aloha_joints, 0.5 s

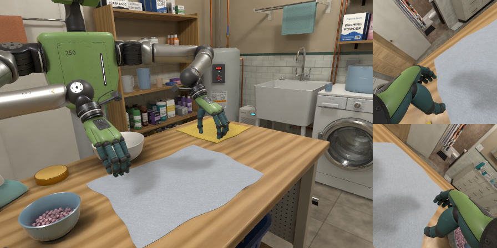R joints 67 35 -78 110 39 -76 62, 543 -60 94, 1 0 -100, 97 23 1, 70, tips 15 5 124, 21 89 126, 4 90 125, -12 90 122, -27 92 108. L joints 83 67 -99 119 42 -65 77, 519 302 92, 1 0 -100, -98 -20 -1, 70, tips 15 -4 124, 21 -89 125, 4 -89 125, -13 -90 122, -28 -92 108. Camera 1137 -223 390, -79 54 -31, 57 82 -4
[1.446, 1.173, -1.727, 2.076, 0.737, -1.135, 1.346, 0.73, 0.015, -0.004, 0.124, 0.021, -0.089, 0.125, 0.004, -0.089, 0.125, -0.013, -0.090, 0.122, -0.028, -0.092, 0.108, 1.165, 0.605, -1.361, 1.920, 0.679, -1.324, 1.086, 0.73, 0.015, 0.005, 0.124, 0.021, 0.089, 0.126, 0.004, 0.090, 0.125, -0.012, 0.090, 0.122, -0.027, 0.092, 0.108]

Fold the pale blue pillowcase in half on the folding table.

[1.378, 1.095, -1.735, 1.936, 0.690, -1.054, 1.352, 0.73, 0.015, -0.004, 0.124, 0.021, -0.090, 0.125, 0.004, -0.089, 0.125, -0.013, -0.090, 0.122, -0.028, -0.092, 0.108, 1.118, 0.568, -1.378, 1.779, 0.638, -1.218, 1.038, 0.73, 0.015, 0.005, 0.124, 0.021, 0.090, 0.125, 0.004, 0.090, 0.126, -0.012, 0.090, 0.122, -0.027, 0.092, 0.108]
